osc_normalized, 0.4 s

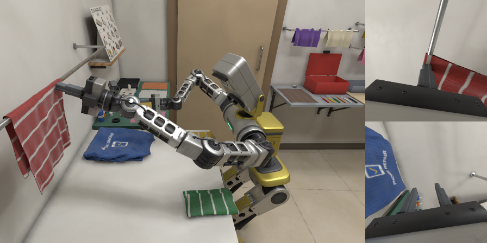R 564 -205 988, 100 2 -4, 4 1 100, 44. L 738 269 1275, 95 -6 31, 31 -2 -95, 0. Base. Camera 444 964 1526, -9 -87 -48, -100 9 2

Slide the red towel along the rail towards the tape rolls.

[0.000, 0.000, 0.000, 0.000, 0.000, 0.000, 0.20, -0.012, -0.156, -0.001, 0.000, 0.000, 0.000, 1.00, 0.000, 0.000, 0.000]
